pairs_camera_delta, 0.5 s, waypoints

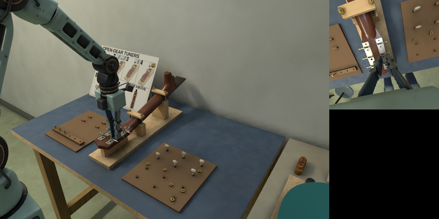R -190 90 999, 2 86 50, 80 29 -52, 14. Base. Camera 672, -2 -87 -50

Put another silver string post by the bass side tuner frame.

position x=-50 y=-33 z=+8 rotation rx=-0.2 ry=+0.0 rz=-0.1 | base forward=+0 left=+0 turn_left=+0.0
